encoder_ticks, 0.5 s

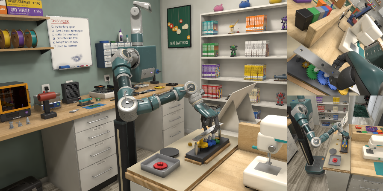R joints 38 35 -51 108 21 -84 56, 554 -101 126, -1 0 -100, 100 -8 -1, 23, tips 15 28 124, 23 67 125, 6 67 125, -10 43 55, -22 41 51. Torso joints 838. Base. Camera 990 -1192 550, -59 78 -20, 80 60 -5
2480,2445,1470,3276,2282,1098,2686,23,15,28,124,23,67,125,6,67,125,-10,43,55,-22,41,51,838,0,0,2048

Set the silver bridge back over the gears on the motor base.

2475,2443,1468,3271,2276,1104,2687,9,16,43,120,23,59,123,6,61,122,-11,43,55,-21,41,51,838,0,0,2048
